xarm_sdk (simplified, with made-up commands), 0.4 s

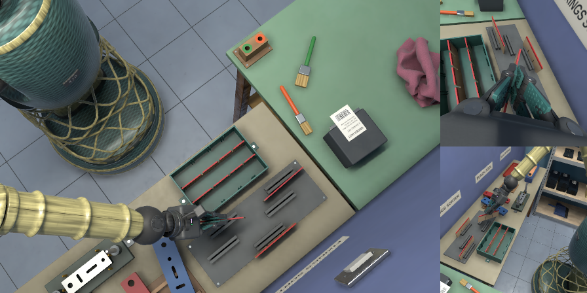R 775 -25 158, 45 50 -74, 74 -68 -1, 2. Camera 813 -39 1343, -13 14 -98, 75 67 -1
arm.set_servo_cartesian([774.5, -24.8, 157.7, -179.3, -42.2, 47.0])
arm.set_gripper_position(14)

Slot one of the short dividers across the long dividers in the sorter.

arm.set_servo_cartesian([749.3, -6.6, 157.3, -179.4, -42.8, 30.0])
arm.set_gripper_position(0)
